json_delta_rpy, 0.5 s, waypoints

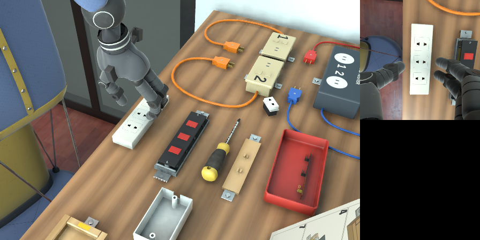R 389 205 62, 2 20 -98, 97 23 6, 62, tips 0 -43 176, 15 41 178, -15 41 178. Base. Camera 890 -241 660, -46 55 -70, 76 65 1

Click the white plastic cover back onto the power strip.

{"arm": {"position": {"x": 2.2, "y": 4.7, "z": -22.9}, "rotation": {"roll": 0.1, "pitch": 0.1, "yaw": 0.5}, "grip": 0.36, "thumb": {"thumb_x": 0.0, "thumb_y": 4.4, "thumb_z": -0.5}, "index": {"index_x": 0.0, "index_y": -3.7, "index_z": -0.5}, "middle": {"middle_x": 0.0, "middle_y": -4.1, "middle_z": -0.5}}}
